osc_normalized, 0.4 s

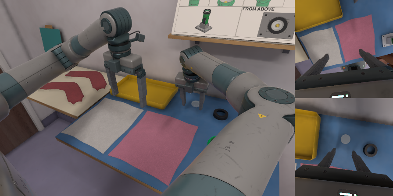R 761 -16 42, 22 3 -97, 14 -99 0, 68. L 508 121 186, 0 0 -100, 0 -100 0, 128. Base. Camera 143 -286 560, 62 53 -58, 61 -79 -8

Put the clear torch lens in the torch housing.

[0.281, 0.042, -0.112, 0.000, 0.000, 0.000, -0.07, 0.000, 0.000, 0.000, 0.000, 0.000, 0.000, -1.00, 0.000, 0.000, 0.000]
